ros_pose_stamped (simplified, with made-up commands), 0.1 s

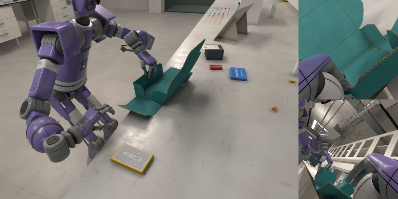R 398 -365 958, 23 78 -58, 17 55 82, 55, tips 15 12 124, 21 82 126, 4 82 125, -12 82 122. L 435 39 960, 8 -4 -100, -96 27 -9, 0, tips 16 -38 124, 21 -50 126, 3 -49 125, -12 -47 121. Base. Camera 807 -912 1479, -31 78 -55, 94 35 -2
right_pose: {position: {x: 0.3982, y: -0.3650, z: 0.9579}, orientation: {x: 0.130, y: 0.878, z: 0.456, w: 0.065}}
right_gripper: {position: 0.0553}
right_thumb: {thumb_x: 0.0149, thumb_y: 0.0118, thumb_z: 0.1243}
right_index: {index_x: 0.0214, index_y: 0.0820, index_z: 0.1256}
right_middle: {middle_x: 0.0042, middle_y: 0.0823, middle_z: 0.1254}
right_ring: {ring_x: -0.0122, ring_y: 0.0818, ring_z: 0.1219}
left_pose: {position: {x: 0.4351, y: 0.0387, z: 0.9601}, orientation: {x: -0.601, y: 0.798, z: -0.041, w: 0.019}}
left_gripper: {position: 0.0000}
left_thumb: {thumb_x: 0.0159, thumb_y: -0.0380, thumb_z: 0.1238}
left_index: {index_x: 0.0210, index_y: -0.0500, index_z: 0.1255}
left_middle: {middle_x: 0.0035, middle_y: -0.0488, middle_z: 0.1246}
left_ring: {ring_x: -0.0117, ring_y: -0.0473, ring_z: 0.1211}
base: {forward: 0.0000, left: 0.0000, turn_left: 0.000}

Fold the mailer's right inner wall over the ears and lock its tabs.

right_pose: {position: {x: 0.3981, y: -0.3649, z: 0.9579}, orientation: {x: 0.131, y: 0.878, z: 0.456, w: 0.065}}
right_gripper: {position: 0.0556}
right_thumb: {thumb_x: 0.0149, thumb_y: 0.0114, thumb_z: 0.1243}
right_index: {index_x: 0.0214, index_y: 0.0821, index_z: 0.1257}
right_ring: {ring_x: -0.0122, ring_y: 0.0820, ring_z: 0.1219}
left_pose: {position: {x: 0.4228, y: 0.0240, z: 0.9560}, orientation: {x: -0.653, y: 0.757, z: -0.029, w: 0.014}}
left_thumb: {thumb_x: 0.0219, thumb_y: -0.0793, thumb_z: 0.0990}
left_index: {index_x: 0.0181, index_y: -0.0225, index_z: 0.1104}
left_middle: {middle_x: 0.0049, middle_y: -0.0395, middle_z: 0.1194}
left_ring: {ring_x: -0.0111, ring_y: -0.0439, ring_z: 0.1195}
base: {forward: -0.0001, left: 0.0000, turn_left: 0.000}
